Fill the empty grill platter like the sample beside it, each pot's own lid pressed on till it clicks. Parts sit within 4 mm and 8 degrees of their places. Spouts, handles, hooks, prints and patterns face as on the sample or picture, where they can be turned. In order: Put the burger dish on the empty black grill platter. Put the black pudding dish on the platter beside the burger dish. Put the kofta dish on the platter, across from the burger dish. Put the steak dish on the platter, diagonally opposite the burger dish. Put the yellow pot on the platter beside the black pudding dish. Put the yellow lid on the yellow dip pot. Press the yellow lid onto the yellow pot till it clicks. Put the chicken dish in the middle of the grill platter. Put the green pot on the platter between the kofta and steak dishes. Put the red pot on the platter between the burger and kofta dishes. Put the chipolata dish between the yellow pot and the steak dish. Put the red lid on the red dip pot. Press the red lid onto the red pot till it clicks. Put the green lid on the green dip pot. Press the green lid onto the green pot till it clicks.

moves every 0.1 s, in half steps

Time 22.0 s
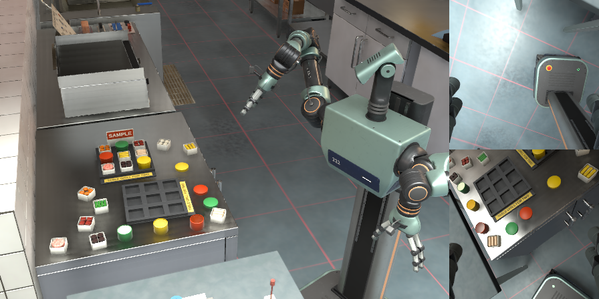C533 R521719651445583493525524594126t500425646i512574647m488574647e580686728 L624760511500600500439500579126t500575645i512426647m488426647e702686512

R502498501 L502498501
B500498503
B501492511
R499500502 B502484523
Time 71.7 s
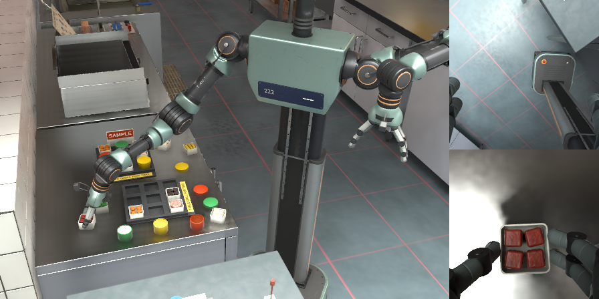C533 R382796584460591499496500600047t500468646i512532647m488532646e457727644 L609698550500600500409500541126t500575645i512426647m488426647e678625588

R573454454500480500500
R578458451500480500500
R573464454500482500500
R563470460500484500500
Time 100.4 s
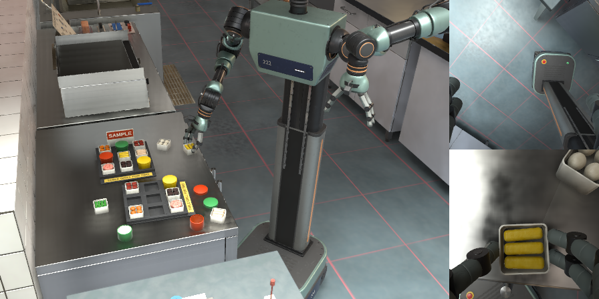C533 R464800711463591483457500590047t500467645i512532646m488531646e507717791 L599698601500600500416500554126t500575645i512426647m488426647e672625629

R489470495500504500500
R464460479500506500500
R438452462500510500500
R422454451500512500500
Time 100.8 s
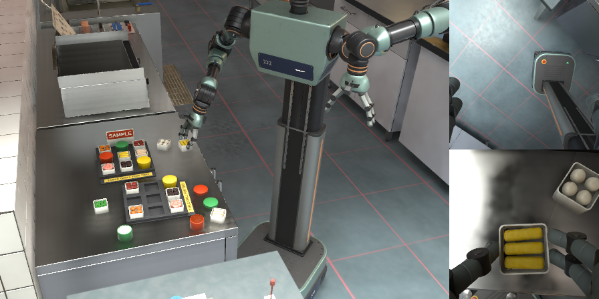C533 R457793707462591485462500592047t500467645i512532647m488531646e493715790 L599698602500600500416500554126t500575645i512426647m488426647e672625629

R417458447500512500500
R422462453500512500500
R432468460500512500500
R454476472
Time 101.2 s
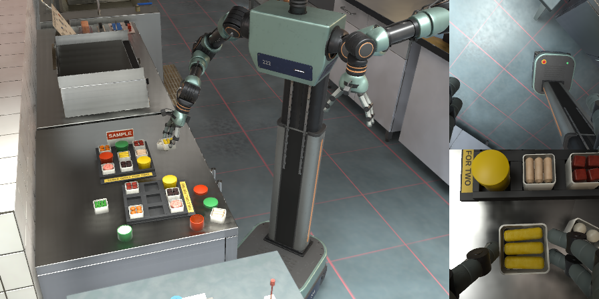C533 R441785697462592488470500595047t500467645i512532647m488531646e477717780 L599698601500600500416500554126t500575645i512426647m488426647e672625629

R470484481499504502500
R488492492
hold
hold
hold
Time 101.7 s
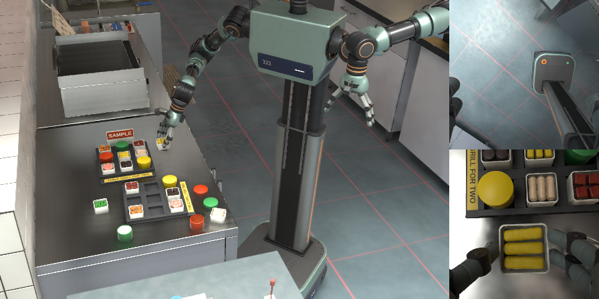C533 R437783694461591489472499596047t500467645i512532647m488531646e475718777 L599698601500600500416500554126t500575645i512426647m488426647e672625629

hold
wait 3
B502502501
B509509503
B519520505
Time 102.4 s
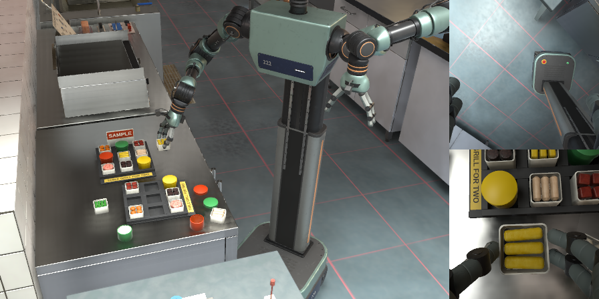C533 R437783691461591488471500596047t500467645i512532647m488531646e476718775 L600698600500600499415500553126t500575645i512426647m488426647e673625627

R504498495 B530530508
B537537510
B542543512
B544545512
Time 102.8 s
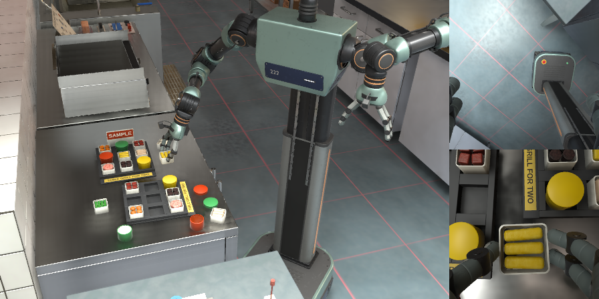C533 R444783664461591487468500595047t500467645i512532647m488531646e479719753 L609698577500600500414500551126t500575645i512426647m488426647e680626610

B542543512
B538539511
B532533509
B524524506
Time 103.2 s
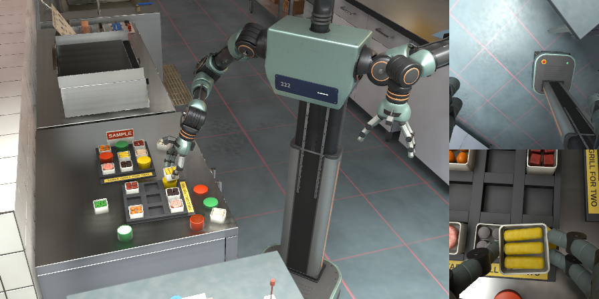C533 R451783638461591487466499594047t500467645i512532647m488531646e483718727 L618699556500600500412500548126t500575645i512426647m488426647e689625591

B514514504
hold
hold
hold
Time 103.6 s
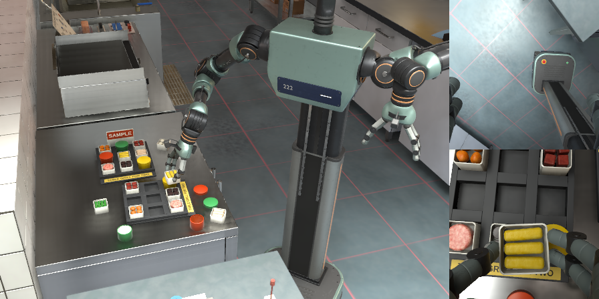C533 R451783635462591486465499594047t500468645i512532647m488531646e483717722 L619698554500600500412500548126t500575645i512426647m488426647e691625587

hold
hold
hold
hold
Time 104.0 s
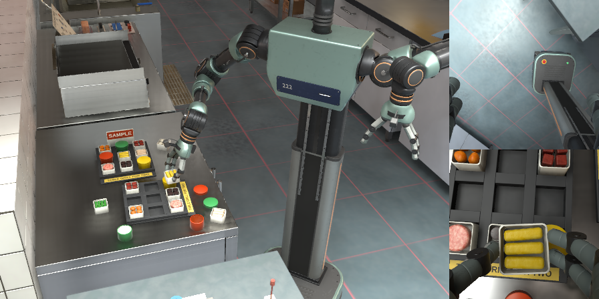C533 R451783635462591486465499594047t500467645i512532647m488531646e484718722 L619698554500600500412500548126t500575645i512426647m488426647e690625587

hold
hold
hold
R491498495500502500500
